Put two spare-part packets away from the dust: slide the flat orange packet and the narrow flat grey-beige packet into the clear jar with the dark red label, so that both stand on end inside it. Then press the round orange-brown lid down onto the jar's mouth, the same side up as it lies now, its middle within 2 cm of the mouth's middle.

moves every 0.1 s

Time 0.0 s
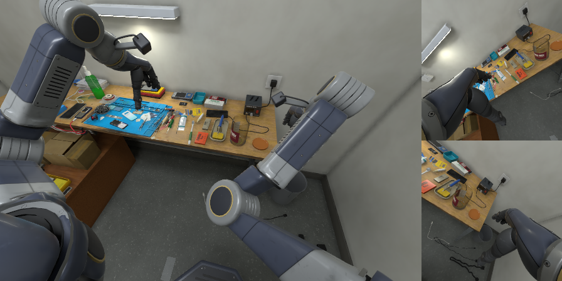C547 R566593345500600500521500598096t515488623i521606624m504606625r487607622l472604602e516589284 L454568361500600500479500402096t515512623i521394624m504394625r487393622l472396602e399566301

R501499499 L501499499
Lm500502500
Li498500500m500519499r500511501l500502501
R501500498 L501499498i496500500m500544485r500542494l502524507
Li495500500m501554462r502563467l506554496
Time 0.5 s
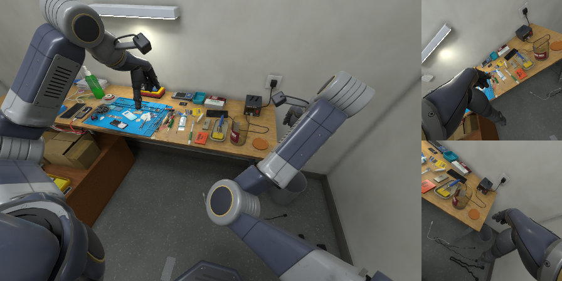C547 R566593345500600500521500598096t515488623i521606624m504606625r487607622l472604602e516589284 L454567361500600500479500402085t515512623i518395624m504430616r487425619l473413608e399565301

Lm502539457r503549448l507560468
Li498500500m502516471r502521458l505536455
Ll501510466
Lm500501494
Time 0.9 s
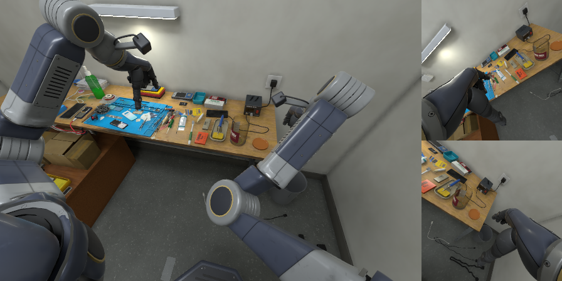C547 R566593345500600500521500598096t515488623i521606624m504606625r487607622l472604602e516589284 L454567361500600500479500402071t515512623i515395624m506456579r490461570l478462564e399565301

Lm500500495r500500498l500498495
Rm500498500 Lr500500498l500499497
Ri498500500m500481499r500489501l500498501 Lr500500498l501500498
Ri496500500m500456485r500458494l502476507 Lr500500498
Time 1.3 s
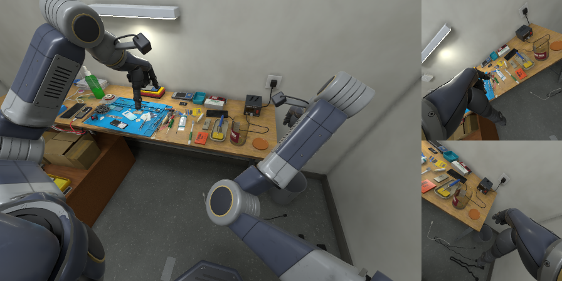C547 R566593345500600500521500598096t515488623i520606624m504593625r487598623l472602604e516589284 L454567361500600500479500402072t515512623i515394624m506456574r490461568l479461560e399566301

Ri495500500m502446462r502437467l506446496
Rm502461457r503451448l507440468
Ri498500500m502484471r502479458l505464455 Lr500499499
Rl501490466
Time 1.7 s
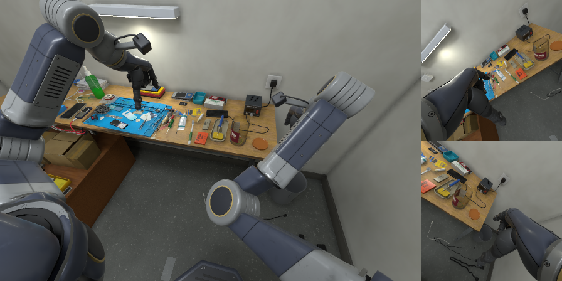C547 R566593345500600500521500598072t515488623i516605624m506544580r490539572l479538569e516589284 L454567361500600500479500402072t515512623i515394624m506456574r490460567l479461560e399566301

Rm500499494l500501485
Rm500500495r500500498
R501499499r500500498l500501497
R501497500501500500500r500500498
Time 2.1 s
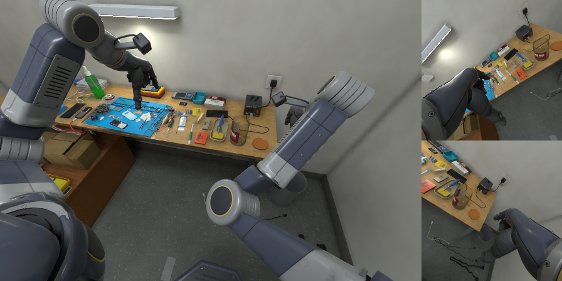C547 R566593345500600500521500598072t515488623i515606624m506544574r490539569l478539560e516589285 L454567361500600500479500402072t515512623i515394624m506456574r490460566l479461560e399566301

R502492502503501499500r500500498
R504487505505502498500e506503503
R506482507507502498500r500501499l501500500e510505505
R506478509509502497500r500501499e511504505
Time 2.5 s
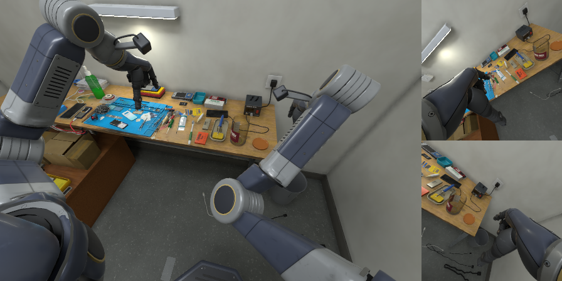C547 R568586348503600508524491597072t515488623i515606624m506544574r490540567l479539560e518590286 L454567361500600500479500402072t515512623i515394624m506456574r490460566l479461560e399566301

R505473510511503497500e511504505
R505469510512503496500e513505506
R503466511514502496500e515505507
R500463511515501496500e518506507
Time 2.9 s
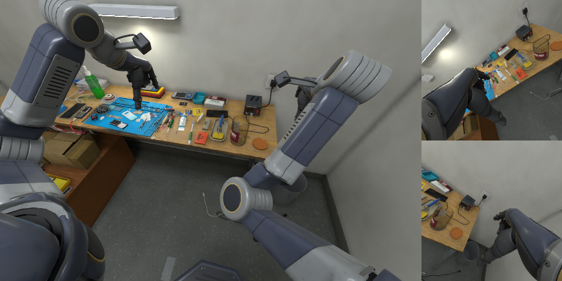C547 R569572355510596527526471592072t515488623i515606624m506544574r490540567l479539560e523592288 L454567361500600500479500402072t515512623i515394624m506456574r490460566l479461560e399565301

R497460510515501495500e520506507
R494459510516500495500e522506507
R489460509516498494500e524506507
R486459508516497492500e525506507
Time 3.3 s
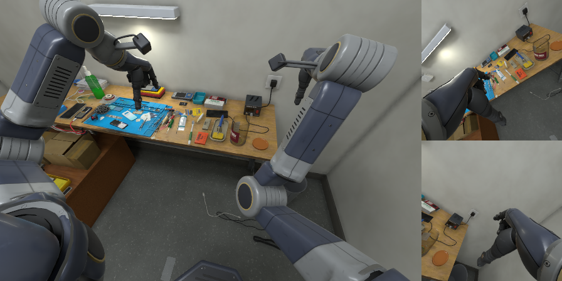C547 R566554360518585549521448583072t515488623i515606624m506544574r490540567l479539560e533594292 L454567361500600500479500402072t515512623i515394624m506456574r490460566l479461560e399566301

R484458506515496489500e526503507
R482459505514495486500e528501507
R479463504513494484500e530500507
R476470504512493483500e531500506
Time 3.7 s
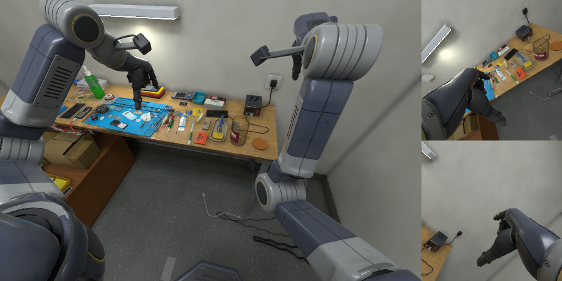C547 R557536364531568567501430571072t515488623i515606624m506544574r490540567l479539560e545594295 L454568361500600500479500402072t515512623i515394624m506456574r490460566l479461560e399565301

R472476504510493482500e532499505
R468482504509492483500e532496504
R462482506511488487500e534494503
R454478507513483492500e537488504
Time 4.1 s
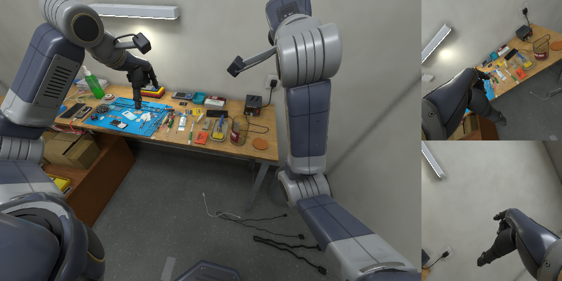C547 R541527367533549581474422557072t515488623i515606624m506544574r490540567l479539560e559592297 L454567361500600500479500402072t515512623i515394624m506456574r490460566l479461560e399565301

R448479506513479497500e539482504
R447489505509477499500e541481501
R451502504505477500500e540481498
R458515503500478502500e537480496
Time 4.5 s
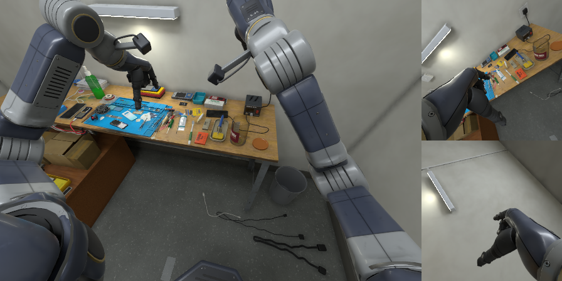C547 R517524370506539592457418537072t515488623i515606624m506544574r490540567l479539560e576583298 L454568361500600500479500402072t515512623i515394624m506456574r490460566l479461560e399565301

R466525503496480503500e537481493
R475531503492482504500e536480491
R483536503489484505500e532481490
R491539504488487505500e529482489
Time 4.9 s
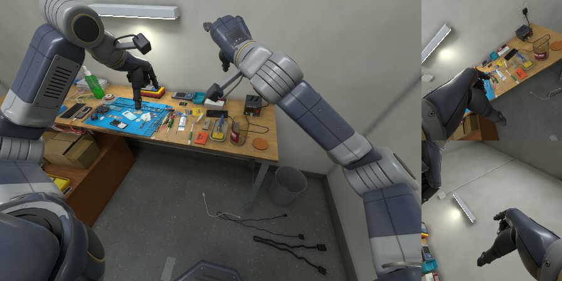C547 R506540372481550584452420537072t515488623i515606624m506544574r490540567l479539560e591575295 L454567361500600500479500402072t515512623i515394624m506456574r490460566l479461560e399566301

R499538504487490506500e527482488
R505536503486493506500e524482488
R509534502487495506500e521483488
R512531502488497506500e517486489
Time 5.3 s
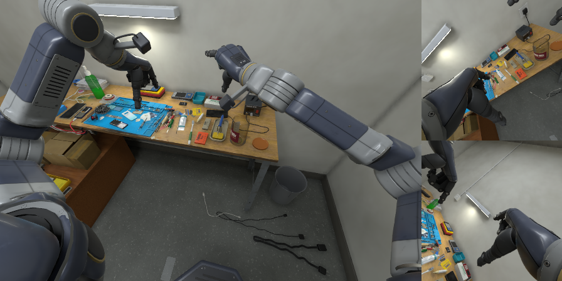C547 R507557374469563571455424548072t515488623i515606624m506544574r490540567l479539560e601568290 L454567361500600500479500402072t515512623i515394624m506456574r490460566l479461560e399566301

R513527501489498506500e514489490
R513523501490499506500e512489491
R512517501492500505500e509490493
R509512500494500503500e505492496
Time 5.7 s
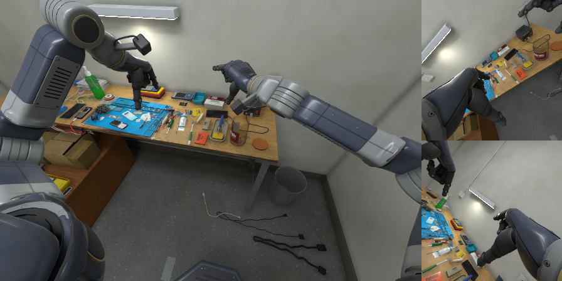C547 R512567374463570561461428558072t515488623i515606624m506544574r490540567l479539560e607564286 L454568361500600500479500402072t515512623i515394624m506456574r490460566l479461560e398566301

R506508499496500502500e505495496
R504504499
hold
hold
R500499498
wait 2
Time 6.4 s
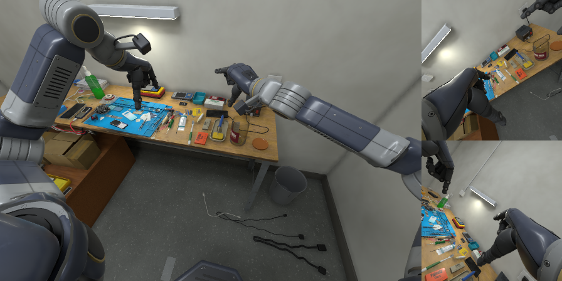C547 R513569374462571559462429560072t515488623i515606624m506544574r490540567l479539560e608563285 L454568361500600500479500402072t515512623i515394624m506456574r490460566l479461560e399566301

hold
R501499498
R501499497
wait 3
R501502499e500501500 L500502499e501503501
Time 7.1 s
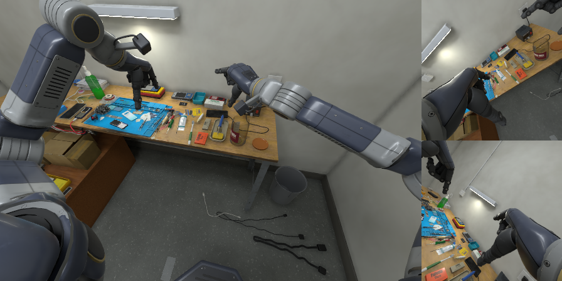C547 R514569374462571560462429559072t515488623i515606624m506544574r490540567l479539560e608563285 L454568361500600500479500402072t515512623i515394624m506456574r490460566l479461560e399566301

R501509499e500507500 L500509499e501510501
R500517499e499516501 L501517499e501517501
R500523499e499524501 L501523499e500523500
R500525499e499527500 L501525498e500525500
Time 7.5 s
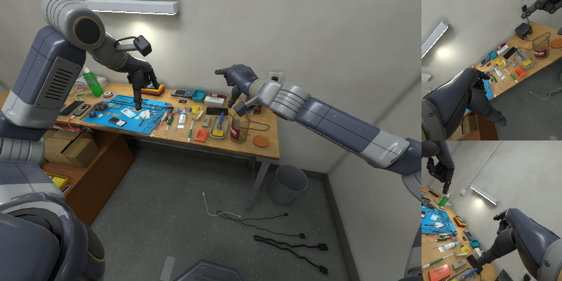C547 R514570374462571559462429560072t515488623i515606624m506544574r490540567l479539560e608563285 L454569361500600500479500402072t515512623i515394624m506456574r490460566l479461560e398566301

R501520498e500521500 L500521498e500522500
R500520498e500520500 L500520498e501521501
R501519498e500519500 L501519498e501520501
R501517499e499518501 L501517499e501517501
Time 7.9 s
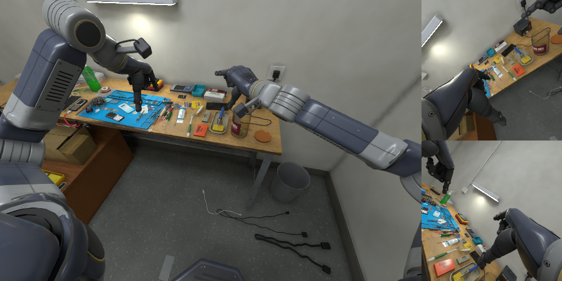C547 R514570374462571559462429560072t515488623i515606624m506544574r490540567l479539560e608564285 L454569361500600500479500402072t515512623i515394624m506456574r490460566l479461560e398567300

R501516499e499517501 L501516499e501517501
R500516499e499516501 L501515499e500516501
R500514498e500513501 L501513499e501515502
R500508498e499507500 L500508499e501511502
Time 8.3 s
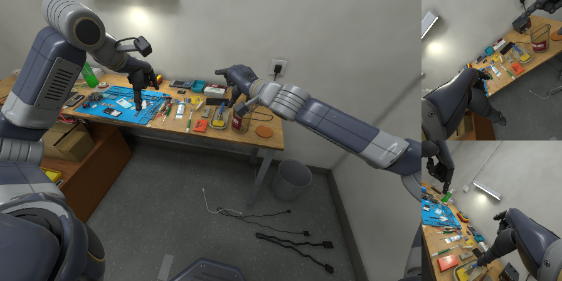C547 R514569374462571559462429560072t515488623i515606624m506544574r490540567l479539560e608563285 L454568361500600500479500402072t515512623i515394624m506456574r490460566l479461560e398566301

Re499502501
hold
L501499498
hold
R501500499t500501500i500499500 Lt500499500i500501500
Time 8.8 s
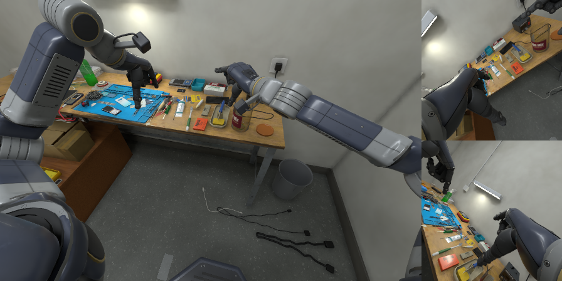C547 R513568374462571560462429559072t515488623i515606624m506544574r490540567l479539560e608562285 L454567361500600500479500402072t515512623i515394624m506456574r490460566l479461560e399565301

Rt500509502i500491502 L503503502501503500500t500491502i500509502
Rt500513501i500488501 L507507506502507501500t500487501i500512501
Rt500514501i500485501 L511512510502512502500t500493502i500507502
Rt500511500i500488500 L514515513503516502500t500484502i500516502m500500498r500500498l500499498
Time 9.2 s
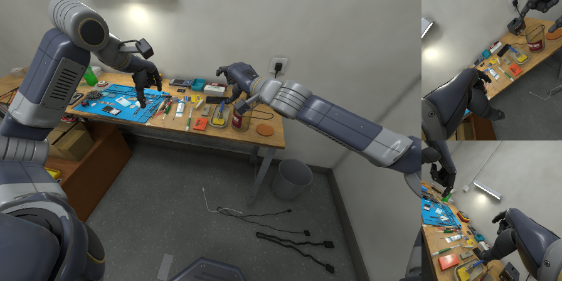C547 R514568374462571560462429560052t515501625i515592625m506544574r490540567l479539560e608562285 L457570364499600502469501405055t515501625i515405626m506456574r490460566l479461560e400568302

Rt500511500i500488500 L516517515504517502500t500498500i500504500m500501500r500500499l500499500
Rt500512500i500488500 L517518516504517502500t500502499i500498499m500500501
Rt500511500i500488500 L516518515504518502500t500505498i500496498m500500501r500500501l500500501
Rt500510500i500495500 L516517515504518502500t500501499e509509506
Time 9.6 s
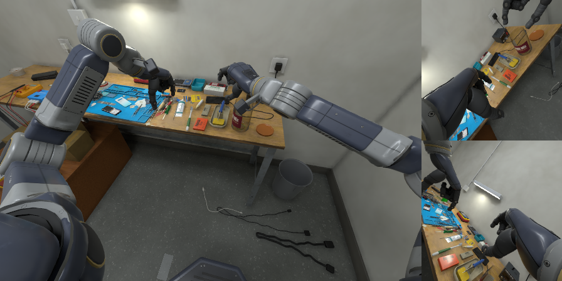C547 R514568374462571559462429560030t515515625i515576626m506544574r490540567l479539560e608562285 L463578371497600508444504417051t515499625i515409626m506457574r490460566l479460559e404574305

Rt500503500 L516517516503517502500t500498500
Rt500506499i500490498m500500499r500500498l500500499 L516517515503518502500t500493500i500508500m500500499r500500499
Rt500502500i500497500m501500500r500500499l500499500 L516518515504518502500t500498500i499500500m500499500r500499500
Rt501509499i501492499m500500499r500500499l500500499 L515517516504517502500i500498500m500500501r500499500
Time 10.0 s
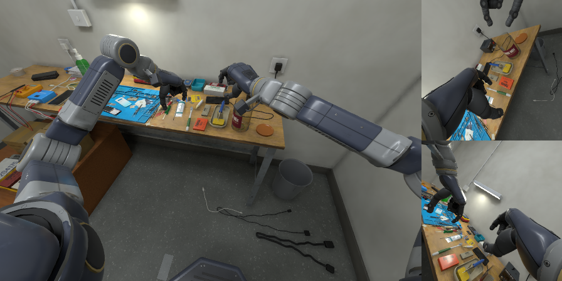C547 R514568374462571559462429560020t515521624i515569625m506544574r490540565l479539559e608562285 L470586379496599513424506435044t515495625i515414625m506456574r490460566l479461560e409578308

R501499499t501519496i502484496m500500497r500500497l500500498 L516517515504518502500i500496500m500500501r500500501
Rt499499500i499503500m500500501r500500501l500500501 L516517515504518502500
Rt499492501m500500502 L516518515504518502500
L515518516504517502500
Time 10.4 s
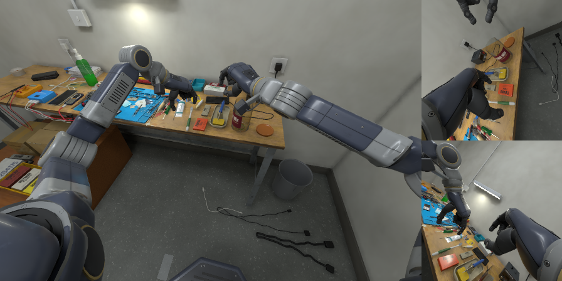C547 R514568374462571560462429560015t515526624i515568625m507543574r490540566l479539559e608562285 L477594387497598519409506459048t515496625i515410625m506456575r490460567l479461560e416581312

L515517516504517502500
L515517515504518502500
L514518514504518502500
L514519514504518502500e522494511
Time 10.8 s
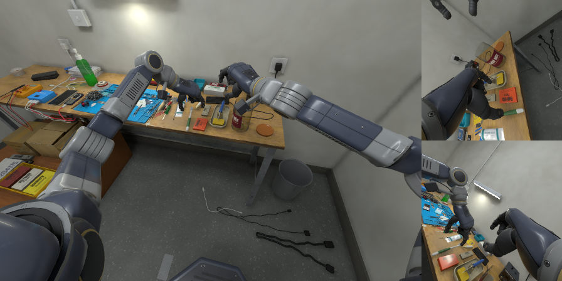C547 R514568374462571560462429560021t515522624i515572625m506544574r490540566l478539560e608562285 L483603394500597525401504485048t515496625i515410625m506456575r490460567l479461560e425581317

L513521512504518502500
L510523510504518502500
L507527507504517502500
L504531504504515502500
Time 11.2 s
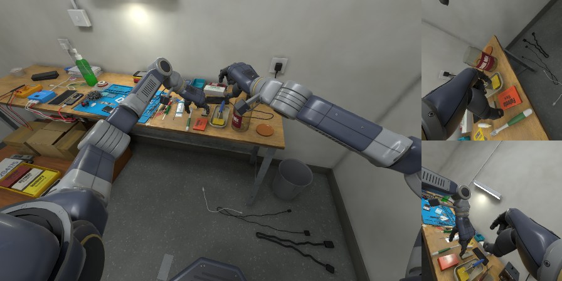C547 R514568374462571560462429560021t515521624i515572625m506544574r490540566l478539560e608562285 L488614400505596529401501512048t515496625i515410625m506456575r490460567l479461560e434579321

L502531501502510501500
L501527499
L500518499
L500507499
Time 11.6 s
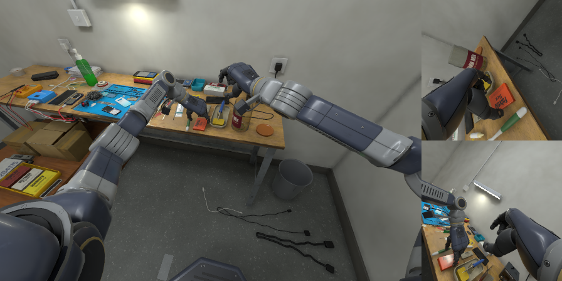C547 R514568374462571559462429560021t515521624i515572625m506544574r490540566l478539560e608562284 L489625400507595530402500521048t515496625i515410625m506456575r490460567l479461560e439582321

L500501498
hold
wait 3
L500498498
hold
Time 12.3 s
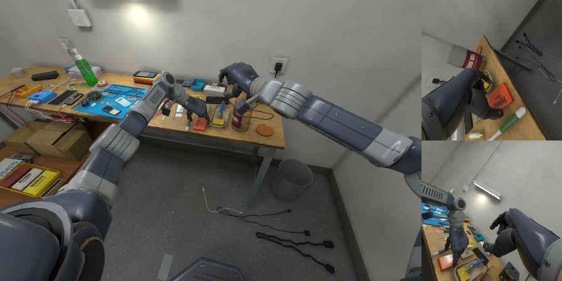C547 R514568374462571559462429560021t515521624i515572625m506544574r490540566l478539560e608562284 L489626400507595530402500521048t515496625i515410625m506456575r490460567l479461560e438583321

hold
L500499498
L500500498
L500503498501501500500
L499504498
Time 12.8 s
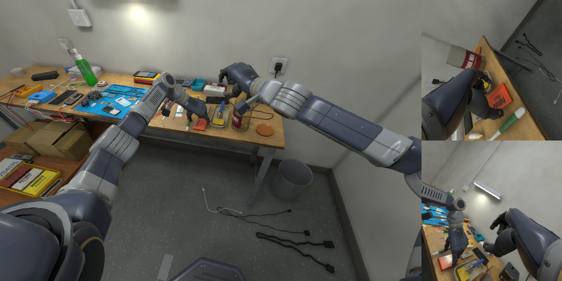C547 R514568374462571560462429560021t515521624i515572625m506544574r490540566l478539560e608562285 L489627400507595531402500522048t515496625i515410625m506456575r490460567l479461560e438583321

L499504498
L499504498
L500505499
L500505499
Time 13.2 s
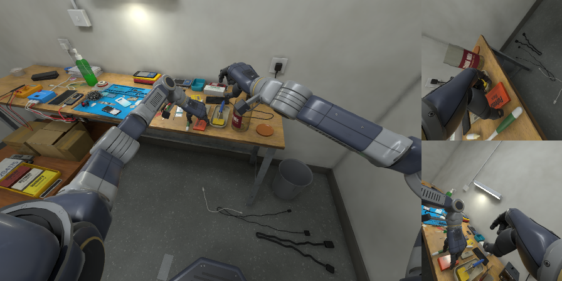C547 R514568374462571560462429559021t515521624i515572625m506544574r490540566l478539560e608562285 L488629400507595531402500522048t515496625i515410625m506456575r490460567l479461560e438584321

L500504498
L500504498
L500504499
L500505499
